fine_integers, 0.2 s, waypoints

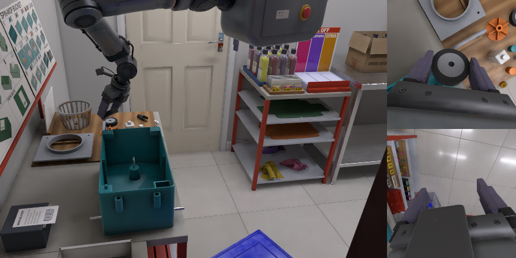R 501 -329 344, 0 0 -100, 0 -100 0, 94. L 323 464 225, 32 30 -90, 51 -85 -10, 67. Base. Camera -836 807 795, 74 -47 -48, -52 -85 4
50132,-32877,34374,-31411,16,14,9400,32251,46399,22469,-27729,-7388,-5839,6687,0,0,0

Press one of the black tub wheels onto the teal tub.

50141,-32874,34380,-31419,16,10,9400,27744,49082,24017,-27516,-8864,-4010,5664,20,-5,0
